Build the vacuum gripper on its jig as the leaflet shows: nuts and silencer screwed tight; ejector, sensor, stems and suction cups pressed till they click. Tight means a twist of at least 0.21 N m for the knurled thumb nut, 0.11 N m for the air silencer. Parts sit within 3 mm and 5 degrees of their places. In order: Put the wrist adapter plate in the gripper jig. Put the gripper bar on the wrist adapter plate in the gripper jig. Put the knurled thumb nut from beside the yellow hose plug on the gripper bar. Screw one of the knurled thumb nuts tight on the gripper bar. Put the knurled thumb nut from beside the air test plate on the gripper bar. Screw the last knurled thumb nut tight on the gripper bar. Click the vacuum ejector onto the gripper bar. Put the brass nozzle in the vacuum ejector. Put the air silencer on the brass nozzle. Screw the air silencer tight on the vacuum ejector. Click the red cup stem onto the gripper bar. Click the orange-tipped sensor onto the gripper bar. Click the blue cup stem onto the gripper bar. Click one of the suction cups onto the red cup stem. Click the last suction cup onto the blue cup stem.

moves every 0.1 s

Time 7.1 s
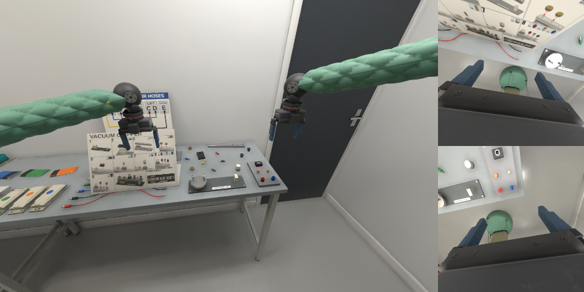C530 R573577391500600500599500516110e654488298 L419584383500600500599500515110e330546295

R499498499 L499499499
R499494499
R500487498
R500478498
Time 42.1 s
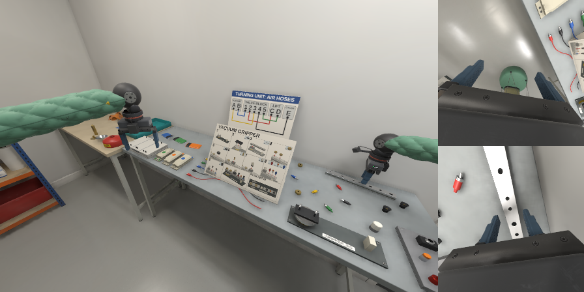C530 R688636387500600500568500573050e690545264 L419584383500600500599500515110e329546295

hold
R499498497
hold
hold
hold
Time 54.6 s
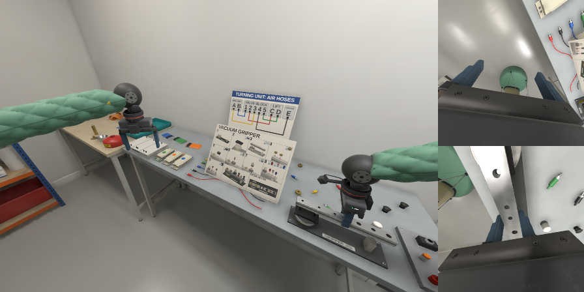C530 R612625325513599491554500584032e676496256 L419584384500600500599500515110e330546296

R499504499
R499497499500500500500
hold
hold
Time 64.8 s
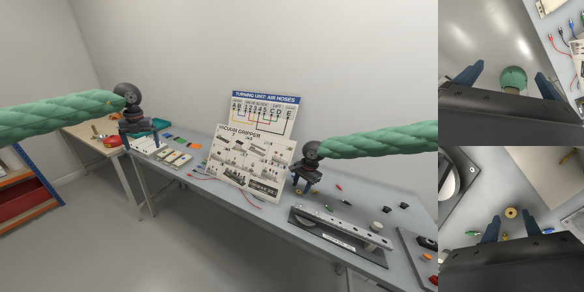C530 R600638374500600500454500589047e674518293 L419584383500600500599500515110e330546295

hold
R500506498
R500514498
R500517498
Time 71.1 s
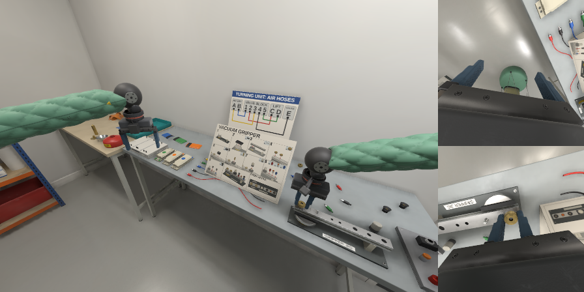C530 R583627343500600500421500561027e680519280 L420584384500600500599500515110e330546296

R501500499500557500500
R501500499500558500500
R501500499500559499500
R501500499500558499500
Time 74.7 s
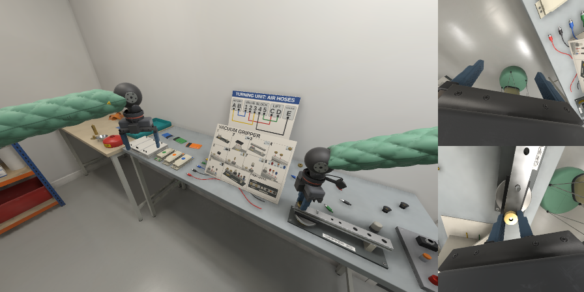C530 R583627343500600500488500401028e676512282 L420584384500600500599500515110e330546296

R500500498500476500500
R500498499500456500500
R500498499500445500500
R499498499500444500500
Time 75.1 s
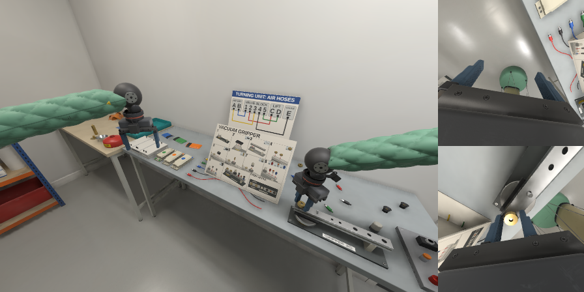C530 R583628343500600500538500408036e677513282 L419584383500600500599500515110e330546296

R499498498500442500500
R500498498500442500500
R500498498500443500500
R500498499500442500500
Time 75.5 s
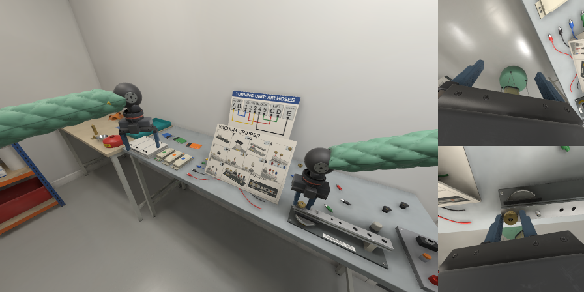C530 R583628343500600500590500456036e678515281 L419584383500600500599500515110e330546296

R500498499500443500500
R500498499500443500500
R500498499500444500500
R500498498500443500500
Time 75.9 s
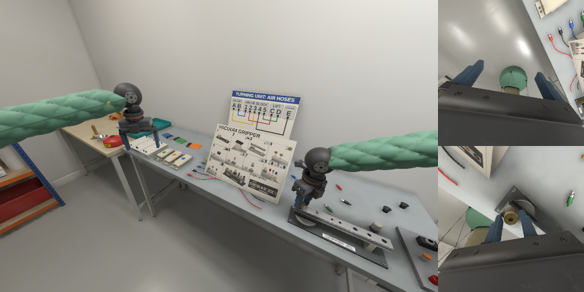C530 R583627343500600500590500544036e678516281 L419584383500600500599500515110e330546296

R500498498500442500500
R500498498501442500500
R500498499501442500500
R500498499500444500500
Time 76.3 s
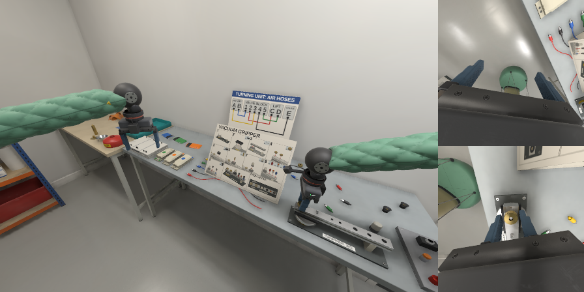C530 R583627343500600500528500596036e679518280 L419584383500600500599500515110e330546296

R500498499500444499500
R499498498500442500500
R499498498500442500500
R500498499501442500500
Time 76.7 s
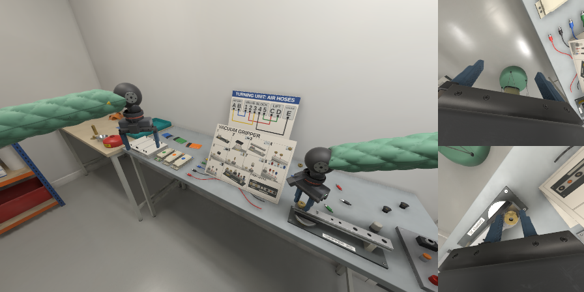C530 R583627343500600500459500591036e679518280 L419584384500600500599500515110e330546295

R500498499501443500500
R500498498500443500500
R500498499500443500500
R500498499500443500464
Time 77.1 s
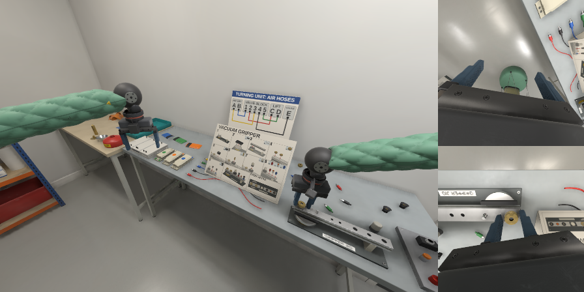C530 R583627343500600500403500523036e680519280 L419584383500600500599500515110e330546296

R500498499500460500500
R500498498500484500500
R499498498500513500500
R500498498500539500500e497498506
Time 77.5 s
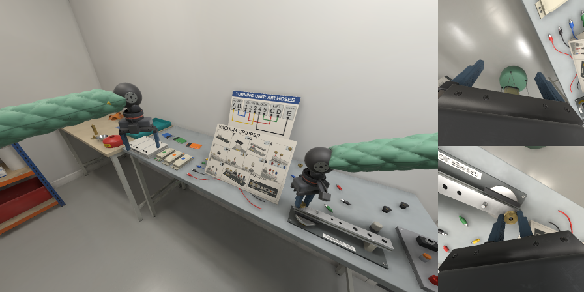C530 R583627343500600500400500496026e680519280 L419584383500600500599500515110e330546295

R500498498500553500500
R500498498500558500500
R500498498500558500500
R500498498500557499500
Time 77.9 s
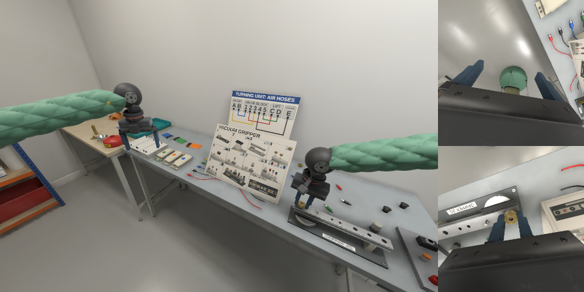C530 R583627343499600500426499568026e680519280 L419584383500600500599500515110e330546295

R500498498500557499500
R500498498500558500500
R500498498500557500500
R500498498500557500500e495497508
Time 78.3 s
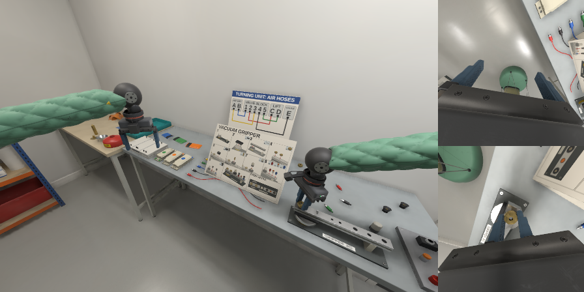C530 R583627343500600500498500600026e679517280 L419584383500600500599500515110e330546295

R500498498500557500500
R500498499500558500500
R500498499500557500500
R500498499500558500500
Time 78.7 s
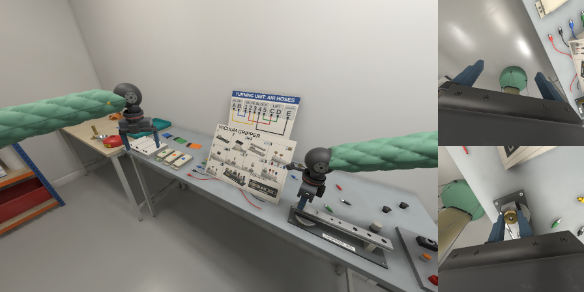C530 R583627343500600500572500569026e679517281 L419584383500600500599500515110e330546296

R500498499500557500500
R500498499500557500500
R500498499500557500500
R500498499500558500500
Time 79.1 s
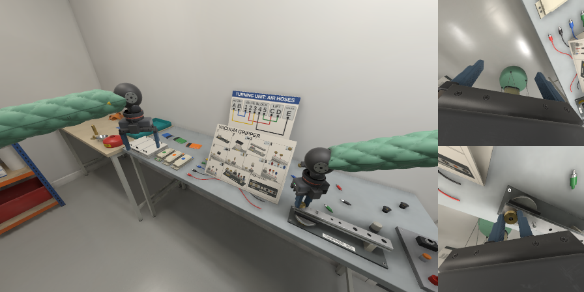C530 R583627343500600500600500496026e678515281 L420584384500600500599500515110e330546296

R500498499500558500500
R500498499500557500500
R500498499500557500500
R500498499500558500500
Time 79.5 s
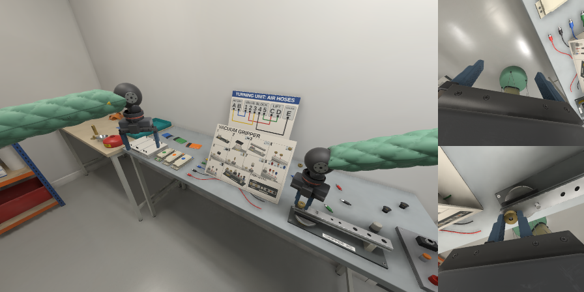C530 R583627343500600500565500424026e677514282 L420584384500600500599500515110e330546296

R500498499500558500500
R500498499500556500500
R500498499500543500500
R500498498500521500500
